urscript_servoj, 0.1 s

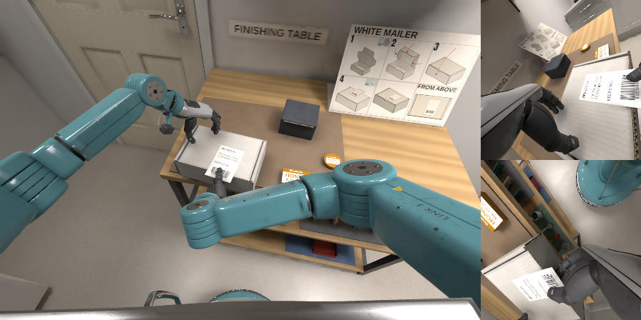R joints 59 0 -102 94 10 -91 -73, 437 47 889, 99 -3 -16, -16 6 -98, 26, tips 15 26 125, 21 67 125, 4 68 125. L joints 59 22 -55 69 68 -60 -27, 578 97 910, 0 0 -100, -53 85 0, 59, tips 15 -10 124, 21 -84 125, 4 -85 125. Torso joints 362. Base. Camera 123 -2 1408, 58 -1 -81, -2 -100 0
servoj([1.0224, -0.0038, -1.7808, 1.6373, 0.1692, -1.5913, -1.2805]) # right
rq_move(185) # right
set_thumb([0.015, 0.026, 0.125]) # right
set_index([0.021, 0.067, 0.125]) # right
set_middle([0.004, 0.068, 0.125]) # right
servoj([1.0231, 0.3922, -0.9547, 1.2020, 1.1944, -1.0474, -0.4793]) # left
rq_move(98) # left
set_thumb([0.015, -0.010, 0.124]) # left
set_index([0.021, -0.084, 0.125]) # left
set_middle([0.004, -0.085, 0.125]) # left
set_torso([0.362])
set_base([0.000, 0.000, 0.0000])

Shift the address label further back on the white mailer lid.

servoj([1.0509, 0.0489, -1.7780, 1.6468, 0.1810, -1.5167, -1.3196]) # right
set_index([0.021, 0.067, 0.126]) # right
servoj([1.0240, 0.3907, -0.9553, 1.2002, 1.1941, -1.0480, -0.4789]) # left
rq_move(100) # left
set_index([0.021, -0.083, 0.125]) # left
set_middle([0.004, -0.084, 0.125]) # left
set_base([0.000, 0.000, 0.0001])
